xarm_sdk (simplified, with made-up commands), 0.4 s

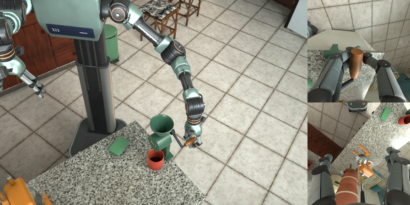R 624 4 1442, 0 0 -100, 0 100 0, 126, tips 0 -75 146, 12 74 147, -12 74 147. L 462 652 1007, 19 11 -98, 63 75 21, 0, tips 0 7 145, 12 -2 146, -12 -3 146. Camera 1259 516 2170, -67 -5 -74, -12 99 4
right.set_servo_cartesian([624.2, 3.7, 1442.3, -179.9, -0.1, 180.0])
right.set_gripper_position(850)
right.move_thumb(0.0, -74.9, 145.6)
right.move_index(11.5, 73.6, 146.7)
right.move_middle(-11.5, 73.6, 146.7)
left.set_servo_cartesian([461.7, 651.6, 1006.9, 167.9, 4.0, 138.8])
left.set_gripper_position(0)
left.move_thumb(0.0, 6.7, 144.6)
left.move_index(11.5, -2.1, 146.0)
left.move_middle(-11.5, -3.0, 146.4)

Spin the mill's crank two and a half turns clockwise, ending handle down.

right.set_servo_cartesian([626.5, 5.0, 1441.5, -179.9, -0.2, 180.0])
left.set_servo_cartesian([439.5, 633.3, 1092.6, 172.0, -3.3, 140.2])
left.move_thumb(0.0, -0.6, 141.3)
left.move_index(11.5, 1.9, 144.2)
left.move_middle(-11.5, 2.8, 144.2)
